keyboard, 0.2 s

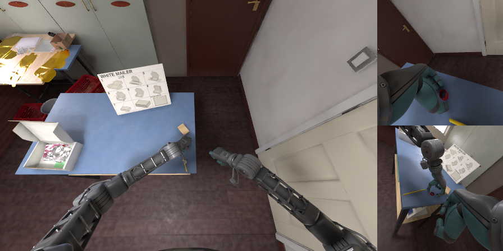R 154 714 137, 0 100 0, -71 0 71, 4, tips 17 33 106, 18 61 107, 6 44 74, -10 41 66. L -13 827 243, 0 100 0, -56 0 -83, 45, tips 15 -17 125, 23 -76 125, 6 -76 126, -10 -40 66. Base. Head 0 64. Camera 1622, 0 90 44, 100 0 0

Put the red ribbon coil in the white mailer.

L> x9 thumb 0 -5 0 index 0 5 0 middle 0 6 0
